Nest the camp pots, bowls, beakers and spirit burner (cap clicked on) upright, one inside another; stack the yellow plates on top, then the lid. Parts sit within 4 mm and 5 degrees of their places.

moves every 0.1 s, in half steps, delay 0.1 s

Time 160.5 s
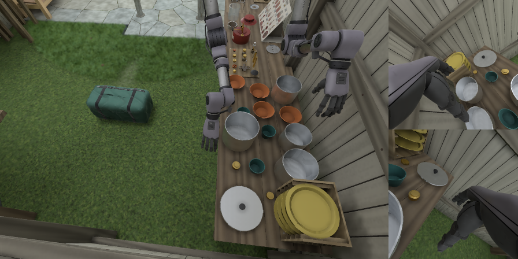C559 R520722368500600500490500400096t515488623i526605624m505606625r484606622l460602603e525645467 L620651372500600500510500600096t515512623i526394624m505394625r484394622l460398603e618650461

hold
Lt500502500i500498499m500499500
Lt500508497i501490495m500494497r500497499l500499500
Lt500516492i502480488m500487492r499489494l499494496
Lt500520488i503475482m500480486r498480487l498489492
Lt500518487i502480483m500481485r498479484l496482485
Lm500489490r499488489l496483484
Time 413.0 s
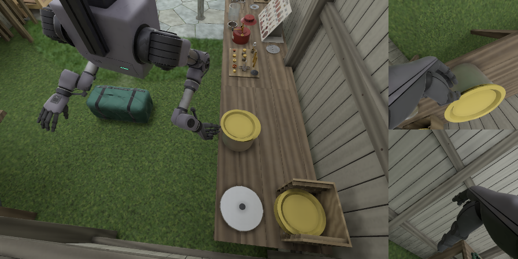C559 R329694378464583458495453412096t515488623i526605624m505606625r484606622l460602603e372656496 L529725387597520516520402501016t515469624i522438625m505438625r489460566l473462559e504659446

L521510502
L515512503
L507508503
hold
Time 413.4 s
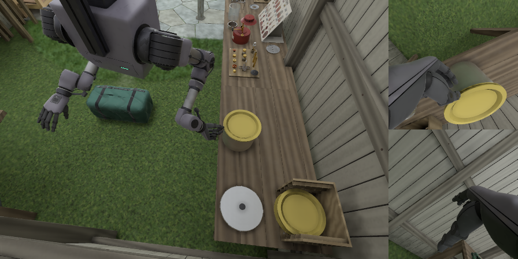C559 R329694378464583458495453412096t515488623i526605624m505606625r484606622l460602603e372656496 L532727387597520516520402501016t515469624i522438625m505438625r489460566l473462559e508658445

hold
hold
L489492486500502500500
L481486469500504500500t500501500i500499500m500499500
L491490439500510500500
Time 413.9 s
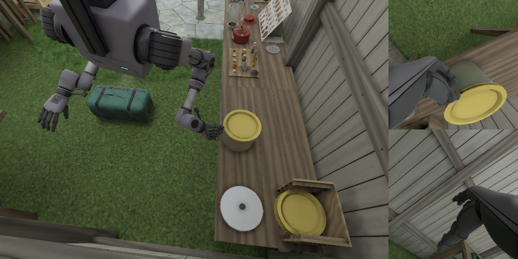C559 R329694378464583458495453412096t515488623i526605624m505606625r484606622l460602603e372656496 L531726385597520515520402501016t515469624i522438625m505438625r489460566l473462559e506660444

L510496414500516498500
L523498399499518496500
L523500399497518497500
L525502397498518498500
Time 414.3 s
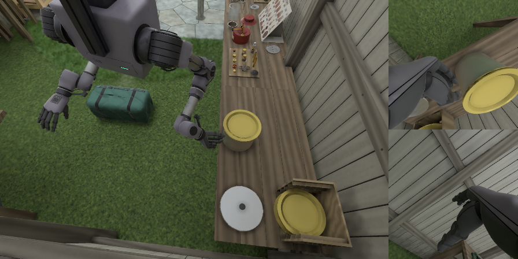C559 R329694378464583458495453412096t515488623i526606624m505606625r484606622l460602603e372656496 L533725367598519505519402499018t515470624i522437625m505437625r489460566l473462559e511667431

L527502398500518498500
L534502401500520498500
L542506407498520498500
L552506409498520498500
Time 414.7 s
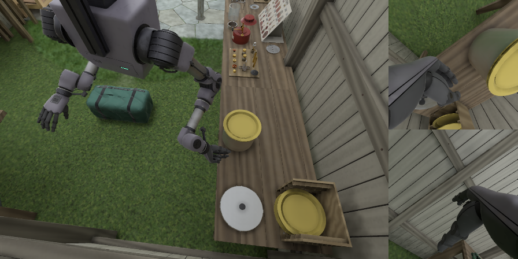C559 R329694378464583458495453412096t515488623i526605624m505606625r484606622l460602603e372656496 L540726345598517491517401498018t515470624i522437625m505437625r489460566l473462559e519670416

L557506412499520496500
L562508417499520496500
L566512418498520498500
L574512423498520498500
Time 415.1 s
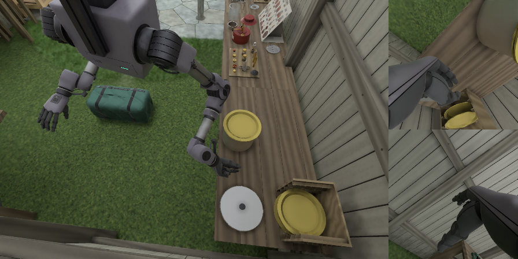C559 R329694378464583458495453412096t515488623i526605624m505606625r484606622l460602603e372656496 L552728327596514478514401496018t515470624i522437625m505437625r489460566l473462559e528667403

L576512426498520498500
L577512430500520498500
L580514432500520498500
L580514436498520498500
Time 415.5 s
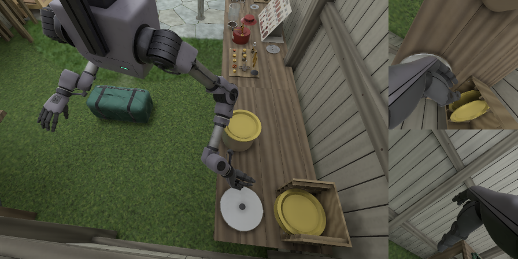C559 R329694378464583458495453412096t515488623i526606624m505606625r484606622l460602603e372656496 L568730310593512465511401495018t515470624i522437625m505437625r489460566l473462559e533664392

L576514443498518498500
L557510459500514500500
L537508472500510500500
L517506486500506500500
